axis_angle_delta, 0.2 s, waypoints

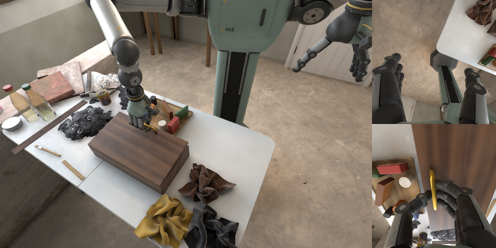R 492 -340 134, 0 1 -100, 95 -31 -1, 4, tips 0 -12 144, 23 10 146, 0 10 146, -23 11 146. L 429 228 407, 0 0 -100, 0 -100 0, 126, tips 0 76 145, 23 -74 147, 0 -74 147, -23 -74 147. Base. Camera 978 -32 729, -65 -18 -74, -22 97 -4

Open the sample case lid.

right position: 0.5 -0.2 1.4; rotation: 0.26 0.97 0.02 0.7; gripper: 0.0; thumb: 0.0 1.4 -0.6; index: 0.0 -0.8 -0.3; middle: 0.0 -0.8 -0.3; ring: 0.0 -0.8 -0.3
left position: 0.0 0.0 0.0; rotation: -0.07 -1.00 0.00 0.1
base: 0.0 0.0 0.0
